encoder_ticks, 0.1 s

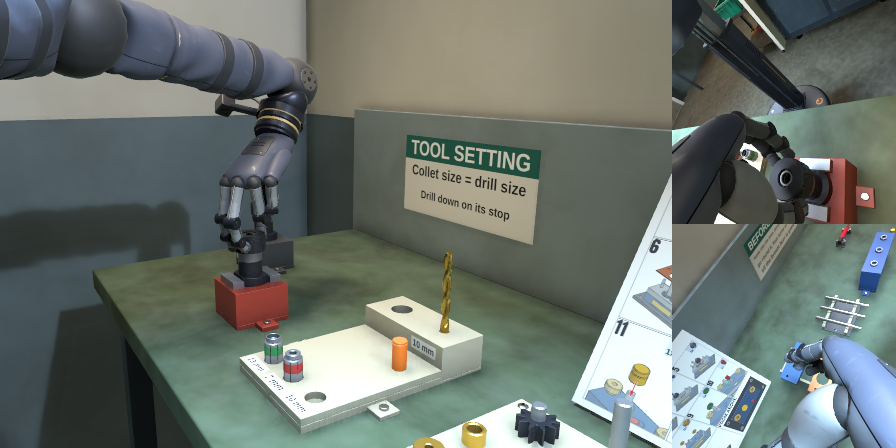R joints 133 58 -99 132 -97 98 -10, 471 -228 1219, 65 38 -66, 18 -92 -35, 96, tips 15 -12 123, 21 106 124, 4 106 125, -13 107 122, -28 104 102. L joints 98 52 -120 41 124 -113 -162, 487 522 972, 2 -2 -100, 85 52 1, 39, tips 16 -18 124, 24 -72 125, 6 -73 125, -10 -43 56, -22 -42 51. Torso joints 700. Camera 172 -138 1169, 55 80 -24, 82 -57 1
3562,2707,927,3544,941,3165,1931,96,15,-12,123,21,106,124,4,106,125,-13,107,122,-28,104,102,3163,2635,685,2510,3454,759,204,39,16,-18,124,24,-72,125,6,-73,125,-10,-43,56,-22,-42,51,700

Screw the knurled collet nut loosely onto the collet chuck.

3563,2706,928,3544,943,3167,1932,96,15,-12,123,21,106,124,4,106,125,-13,107,122,-28,104,102,3163,2689,706,2523,3552,820,440,48,16,-13,124,24,-79,125,6,-79,125,-10,-41,60,-22,-40,53,700
